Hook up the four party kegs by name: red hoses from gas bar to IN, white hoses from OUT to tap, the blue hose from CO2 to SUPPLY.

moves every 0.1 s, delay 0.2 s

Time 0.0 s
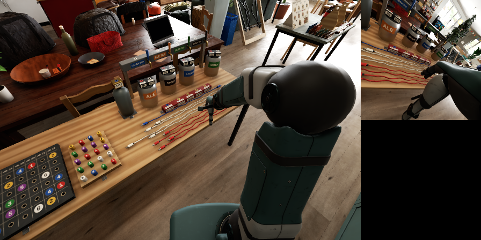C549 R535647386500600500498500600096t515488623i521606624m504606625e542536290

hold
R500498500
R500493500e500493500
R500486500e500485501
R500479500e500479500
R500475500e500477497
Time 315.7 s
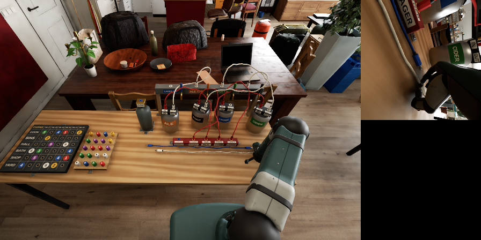C549 R629737381550587502504496600011t517528606i517566608m506543574e591606329

Ri501495500
Rt500503500i500495500
Ri500495500
Ri499500500
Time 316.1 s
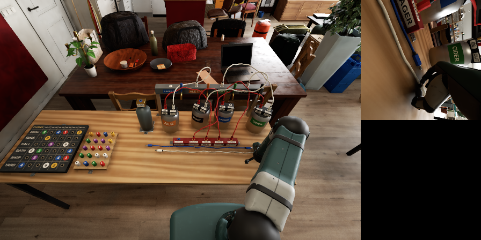C549 R629737381550587502504496600006t517531606i518561608m506543574e590606329

Rt501507496i502492495m500500498
Rt503517491i504483489m500500497
R500500500t503520488i504480486m500500497
R500495500t502515492i504484490m500500497
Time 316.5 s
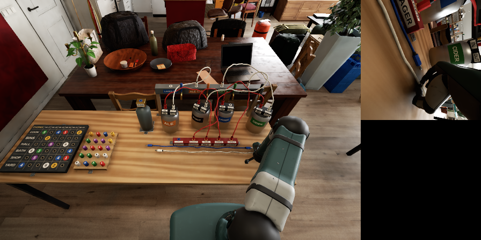C549 R629737381550587502504496600003t518533605i518559607m506543572e590606329

R500490500t501513494i503486492m500500497
R500487500t501509496i502488494m500500497
R500488500m500500497
R501492500m500500497
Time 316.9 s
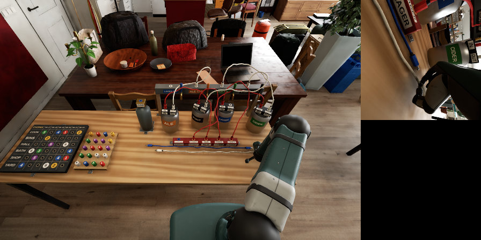C549 R629734381550587502504496600002t518534605i518559608m506543569e590603329

R500497500
R500499500m500500497
hold
hold
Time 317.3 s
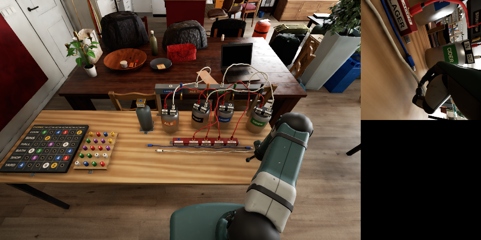C549 R629732381550587502504496600002t518534606i518559608m506544566e590601329

R499494501501501501500t500510495m500501498
R497488502503503503500
R494477504507506505500
R492469505510509508500
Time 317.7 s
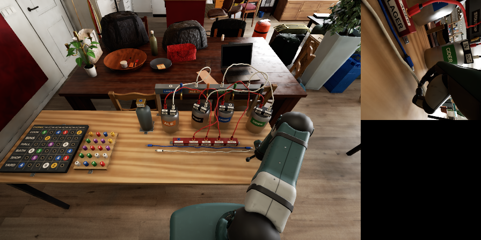C549 R629729381548587502506494600003t518534606i518559608m506544563e589599329

R490462507511511510500
R490461507512511511500
R489460507512511511500
R489461507512510511500
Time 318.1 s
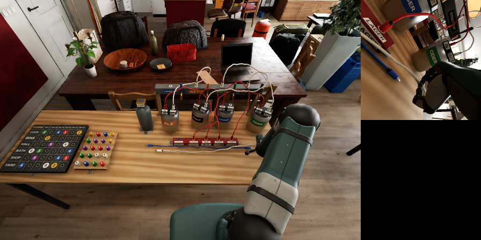C549 R625715384537592510522481596003t518534606i518559608m506545563e586587327

R490461506512510511500
R490461506512510511500
R490461506512510512500t501512494i503485491
R489461507512509512500t502515492i504483489
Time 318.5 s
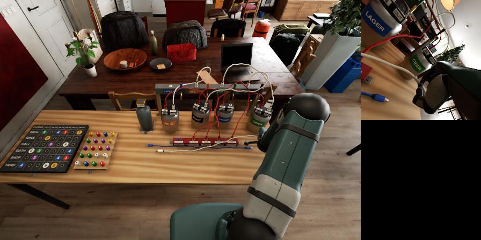C549 R619697387523594524542468585003t517534606i518559608m506545563e582575323

R488461506512509512500t502517491i504481487
R486462505512508512500t502520489i504479485
R484463504512508513500t503522487i505478483
R482464504513508513500t503523486i505477482
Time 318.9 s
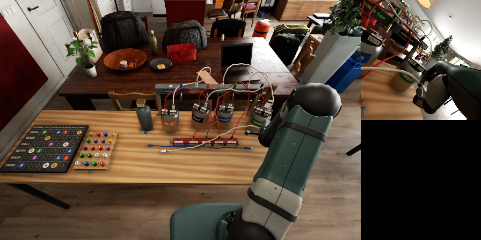C549 R613680390511592538558463573002t517534605i519558608m506545563e577563317

R481468507513507513500
R481474511512506513500
R483483518512505514500
R485490524512505515500
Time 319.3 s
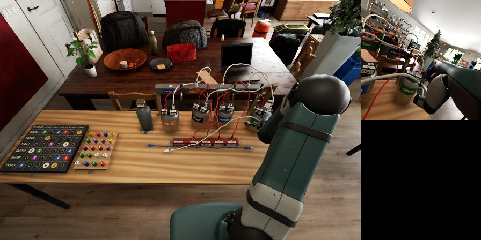C549 R606668394498585553572464560001t516535605i519558608m506545563e571556313

R487497530512505515500
R488501534512504515500
R488505537512504515500
R489507538512504515500
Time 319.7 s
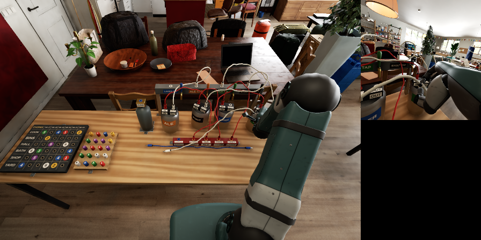C549 R600666408485572567582472549001t516535605i519558608m506545563e569559317

R490509539511503515500
R490509539511503516500
R489509538511503516500t505521488
R489508538511503516500
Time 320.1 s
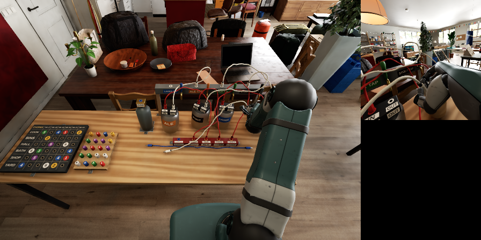C549 R595669424474556579590484541001t516535605i519558608m506545563e568570326

R488509537510502515500
R486509535508501513500
R484509529505499509500
R483508522503498505500
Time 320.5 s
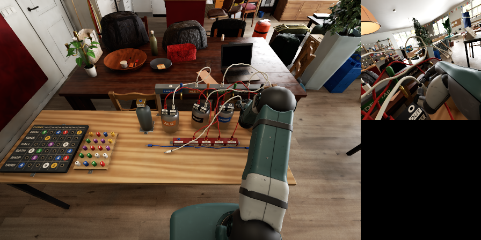C549 R589672440466539585592498538001t516535605i519558608m506545563e566582334

R484506514501498502500
R488504509501498501500t505518491i505479485m500501499
R493502505t504514493i503482488m500501498
R497502502t504510496i503486491
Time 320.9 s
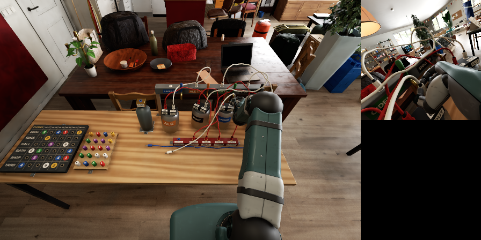C549 R582675446462536585591500541002t517535605i518558608m506545562e563587337

Rt503508497i503488492
Rm500500501
hold
hold
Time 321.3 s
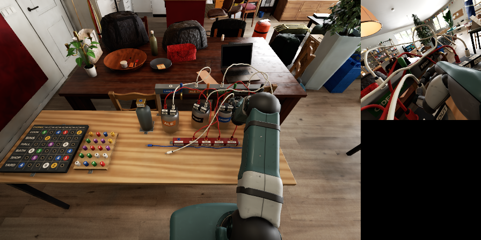C549 R582675446462536585591500541003t518534606i524557607m506545561e563588338

hold
Rt504510495i495489493
hold
hold
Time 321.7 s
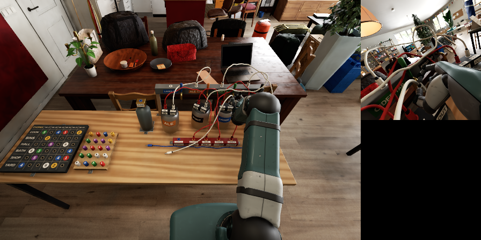C549 R582675446462536585591500541002t517534606i526557607m506546562e563588338

hold
hold
hold
R492501498499499500500
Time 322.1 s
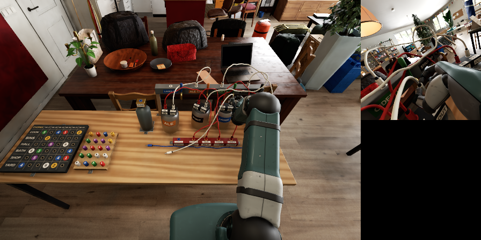C549 R582675446462536585591500541003t518533606i523558607m506546562e563588338

R485504497499498500500
R487507497500498500500
R494509499
R499509500
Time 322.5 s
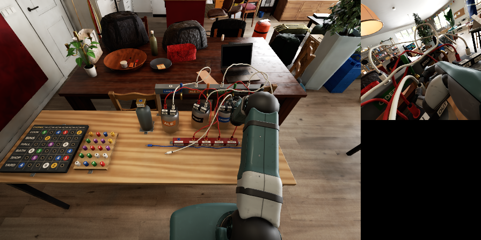C549 R578677445460537584590500543003t519533606i522558607m506546562e562588338

R501507501
R504504501501502503500
R508502501501503507500t503512494i499487491
R510501502502504509500t503515493i499484490
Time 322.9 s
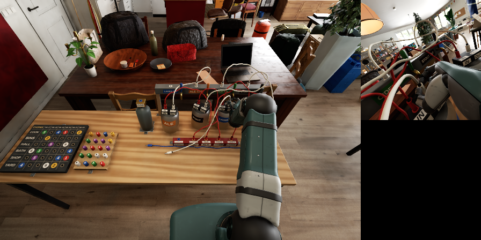C549 R579679445460534585591502542003t520533606i522558607m506546562e562591339

R510502503502504509500t503517491i501483488
R506507501t502520489i503481487
R502511500500501502500t501519489i503482488
R500510499t500515492i503486491
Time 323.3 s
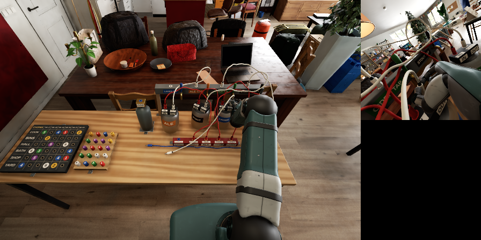C549 R582679446461529588592510538002t523534606i519558607m506546562e563593339

Rt499516492i503484490
R499508500t498518491i504482488
Rt497521489i505480487
Rt496523486i505478484
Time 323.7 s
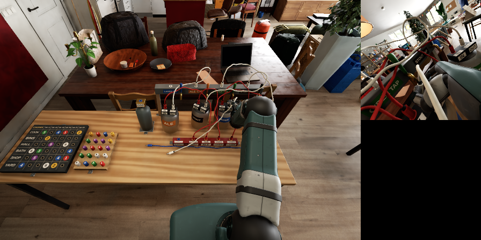C549 R582681446461529587592510538002t526534606i519557607m506546562e563594339

Rt496522486
R500500500
R500496500
R501493500
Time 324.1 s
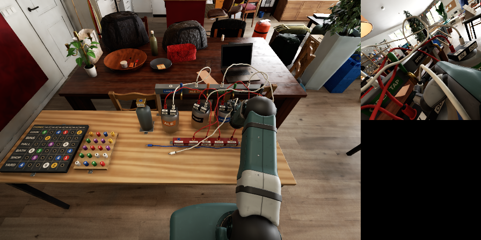C549 R582681446461529587592511538001t526535606i519557607m506546562e563594339

R501492499t496521486
R500494499t496518490i505481487
R500497500t495514492i503484490m500500498
Rt495510494i503487492
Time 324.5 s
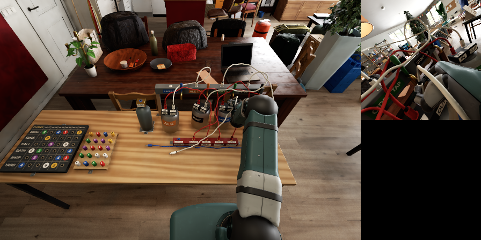C549 R582678446461529587592510538002t523534606i518558608m506546562e563591339

R500499500t496509495i502488493m500500499
Rm500500501
hold
hold
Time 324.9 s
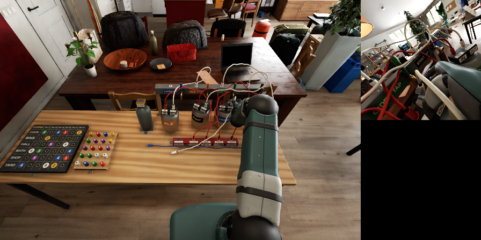C549 R582678446461529587592510538003t518534606i518558608m506546561e563591339

hold
hold
hold
R506499497500501500500
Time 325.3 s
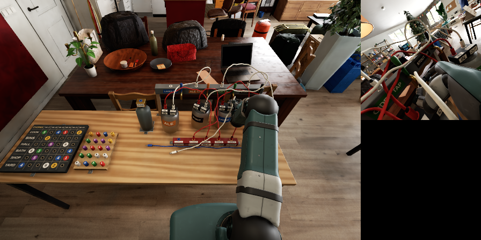C549 R582678446461529587592510538003t517534606i518558608m506546562e563591338

R510499494500502500500
R508501495
R503503498
R500505500
R499505501499500499500
